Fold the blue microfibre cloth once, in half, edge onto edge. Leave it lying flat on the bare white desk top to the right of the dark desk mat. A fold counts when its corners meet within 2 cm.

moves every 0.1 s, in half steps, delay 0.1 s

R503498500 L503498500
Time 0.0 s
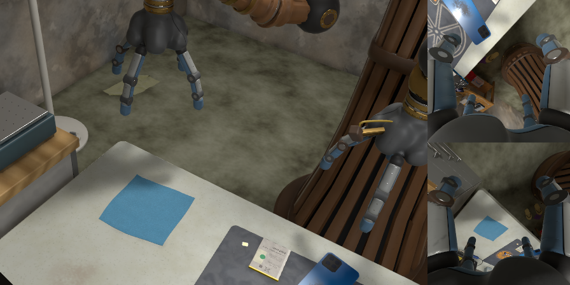C541 R488641455500600500587500450195t500390679i609500679m500609679r391500679e578604494 L601645392500600500413500550195t500610679i610500679m500390679r390500679e690606437

Ri503500499r497500499
Ri513500494r487500494
Ri523500489r477500489
Ri526500486r474500486
Ri521500486r479500486
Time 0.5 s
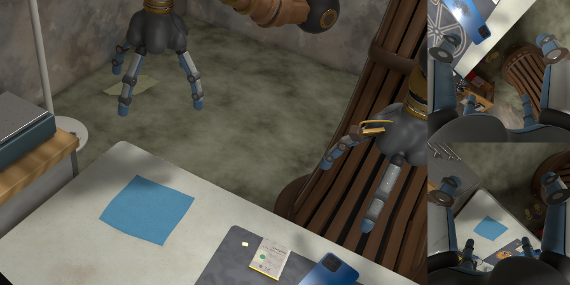C541 R488641454500600500587500450195t500390679i622500674m500609679r378500674e578604494 L601645392500600500413500550195t500610679i610500679m500390679r390500679e689606437

Ri514500489r486500489
Ri505500495r495500495
Ri508500493r492500493
Rt500501500i505500496m500498500r495500496
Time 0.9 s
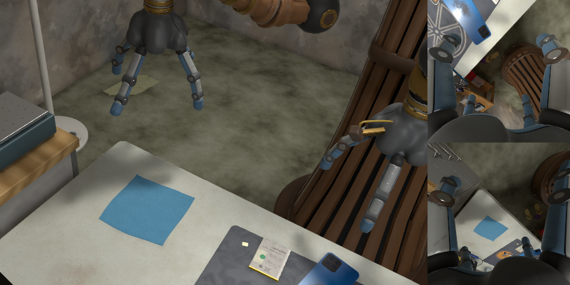C541 R488641454500600500587500450195t500390679i641500662m500609679r359500662e578604494 L601645392500600500413500550195t500610679i610500679m500390679r390500679e689606437

Rt500505501m500492502
Rt500529508m500481505
Rt500529508m500481505
Rt500529505m500481503
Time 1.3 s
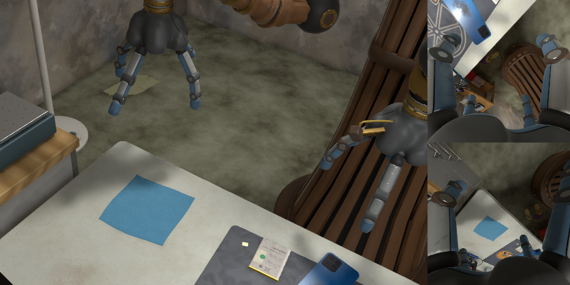C541 R488641454500600500587500450169t500408684i645500658m500597682r355500658e578604494 L601645392500600500413500550195t500610679i610500679m500390679r390500679e689606437

Rt500530502m500481503
Rt500530500m500481502
Rt500529497m500481500
Rt500529494m500481500
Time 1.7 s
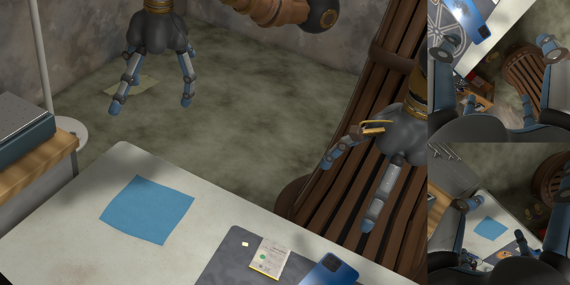C541 R488641454500600500587500450107t500447687i645500658m500573686r355500658e578604494 L601645392500600500413500550195t500610679i610500679m500390679r390500679e689606437

Rt500524492m500481498
Rm500482497
Rm500483497
Rm500486498
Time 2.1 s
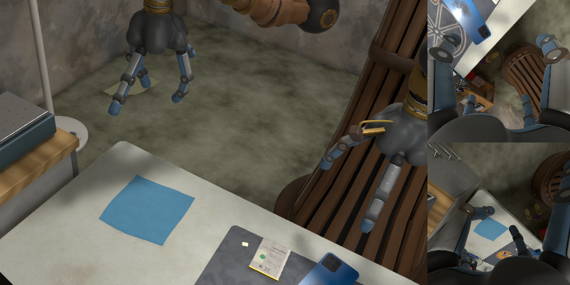C541 R488641454500600500587500450056t500475679i645500658m500550683r355500658e578604494 L601645392500600500413500550195t500610679i610500679m500390679r390500679e689606437

Rm500488499
Rm500488498
Rm500488498
R506496502m500488497
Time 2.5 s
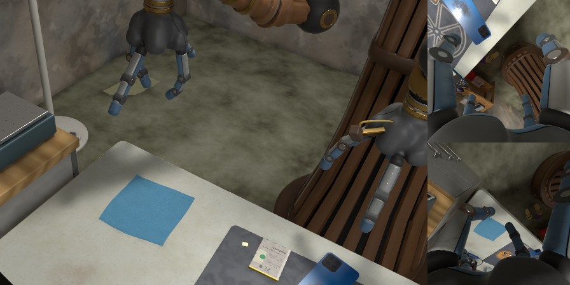C541 R488641454500600500587500450040t500475679i645500658m500535681r355500658e578604494 L601645392500600500413500550195t500610679i610500679m500390679r390500679e689606437

hold
R503496503
hold
hold
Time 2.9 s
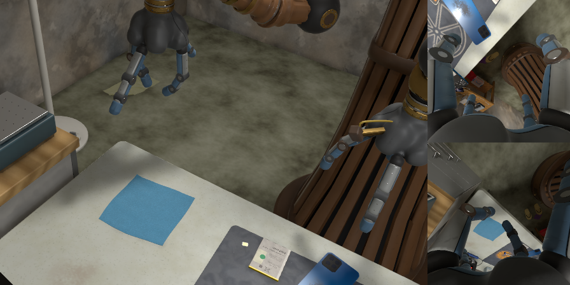C541 R489640455500600500587500450030t500475679i645500658m500525679r355500658e579604494 L601645392500600500414500550195t500610679i610500679m500390679r390500679e689606437

R502498483500510500500i501500499r499500499
R500498460500520500500
R499500438500532500500
R497502418500544500500
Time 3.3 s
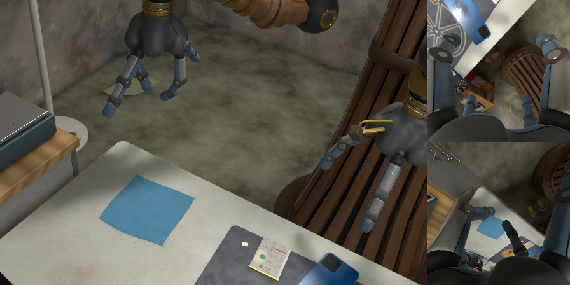C541 R488641449501600500580500441030t500475679i646500657m500525679r354500658e577604492 L601645392500600500414500550195t500610679i610500679m500390679r390500679e689606437

R498504408500550500500
R496508404499552502500
R498514402499552502500
R498518402499552502500
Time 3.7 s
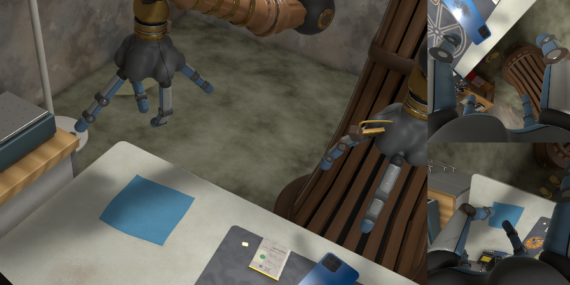C541 R487643428501600501551500414030t500475679i646500657m500525679r354500657e572600483 L601645392500600500414500550195t500610679i610500679m500390679r390500679e689606437

R497524407499552502500
R497532410499552502500
R497542412499554502500
R497550418497552503500
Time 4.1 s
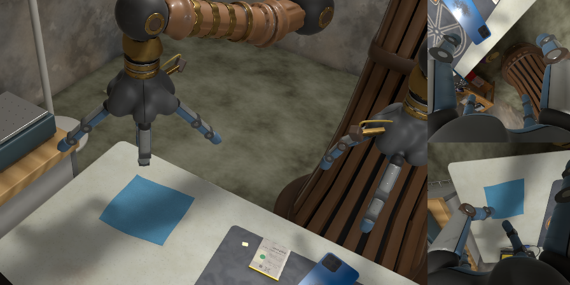C541 R485650407501600501512501401030t500475679i646500657m500525679r354500657e567595471 L601645392500600500414500550195t500610679i610500679m500390679r390500679e690606437

R498560432497550503500
R499566446497548503500
R500562460497542503500
R501554474499534502500
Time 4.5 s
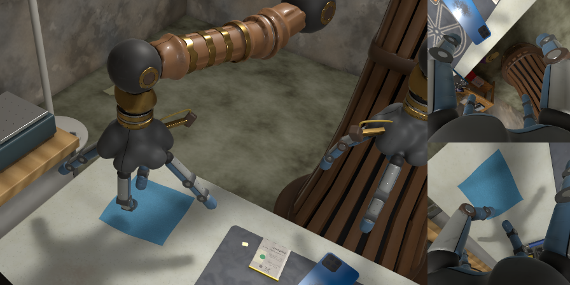C541 R485664392501600501474501404030t500475679i646500657m500525679r354500657e564588461 L601645392500600500414500550195t500610679i610500679m500390679r390500679e690606437

R502540486499524502500
R500524494497516503500
R502512501
hold
